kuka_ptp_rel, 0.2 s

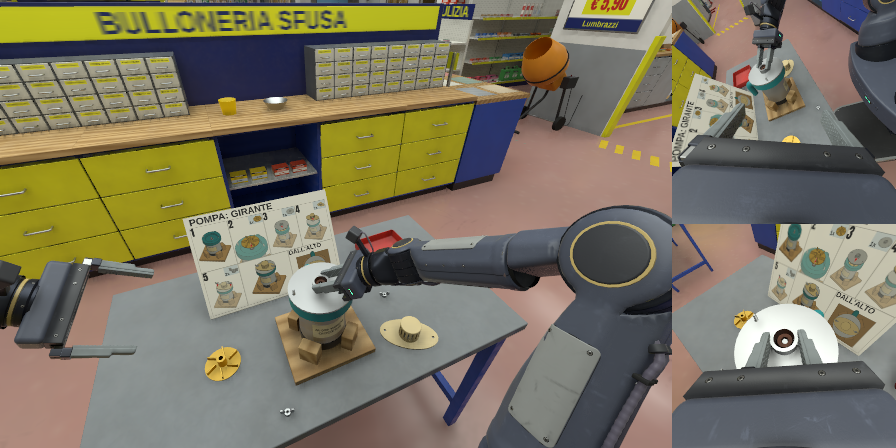R joints 17 21 16 112 52 27 74, 518 -112 224, 48 66 -57, 81 -59 0, 38. L joints 23 10 4 94 38 86 42, 424 210 349, 8 -86 -51, -90 15 -40, 110. Torso joints 460. Camera 57 -22 739, 78 -20 -60, -26 -97 0

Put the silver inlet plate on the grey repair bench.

R: PTP_REL {A1 -1.10, A2 -1.21, A3 -0.85, A4 -0.44, A5 -1.37, A6 1.00, A7 2.35}
R: GRIP(0.0)
